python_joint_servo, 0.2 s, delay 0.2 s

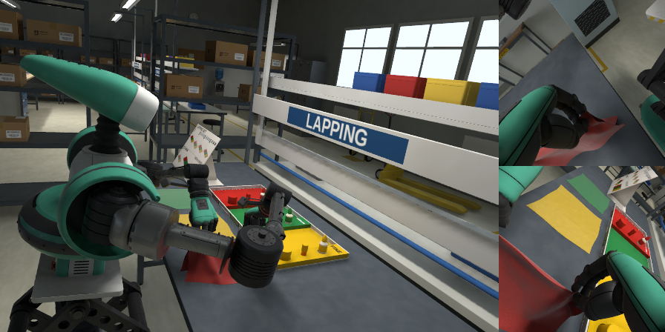R joints 85 34 -81 93 101 -63 -36, 476 8 956, 0 0 -100, 0 100 0, 0, tips 15 41 123, 24 53 125, 6 52 124, -10 43 56, -22 42 51. L joints 54 46 -55 136 80 -74 -13, 296 14 961, 1 -1 -100, 1 100 -1, 0, tips 18 -53 119, 24 -65 125, 5 -59 123, -10 -43 56, -22 -41 51. Torso joints 263. Base. Camera -1 -888 1491, 43 86 -27, 90 -41 11
right.servo_j([1.477, 0.593, -1.406, 1.631, 1.770, -1.093, -0.625])
right.gripper.move(0.000)
right.move_thumb(0.015, 0.041, 0.123)
right.move_index(0.024, 0.053, 0.125)
right.move_middle(0.006, 0.052, 0.124)
right.move_ring(-0.010, 0.043, 0.056)
right.move_little(-0.022, 0.042, 0.051)
left.servo_j([0.943, 0.811, -0.957, 2.370, 1.390, -1.293, -0.233])
left.gripper.move(0.000)
left.move_thumb(0.018, -0.053, 0.119)
left.move_index(0.024, -0.065, 0.125)
left.move_middle(0.005, -0.059, 0.123)
left.move_ring(-0.010, -0.043, 0.056)
left.move_little(-0.022, -0.041, 0.051)
torso.move(0.263)
base.move(0.000, 0.000, 0.000)

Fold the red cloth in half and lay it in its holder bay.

right.servo_j([1.525, 0.587, -1.365, 1.634, 1.799, -1.155, -0.593])
right.move_thumb(0.017, 0.053, 0.118)
right.move_index(0.022, 0.046, 0.122)
right.move_middle(0.005, 0.046, 0.121)
right.move_ring(-0.010, 0.042, 0.057)
right.move_little(-0.021, 0.042, 0.051)
left.servo_j([1.020, 0.782, -0.901, 2.373, 1.475, -1.360, -0.181])
left.move_thumb(0.019, -0.068, 0.111)
left.move_index(0.021, -0.048, 0.119)
left.move_middle(0.006, -0.051, 0.119)
left.move_ring(-0.011, -0.043, 0.056)
left.move_little(-0.021, -0.041, 0.051)
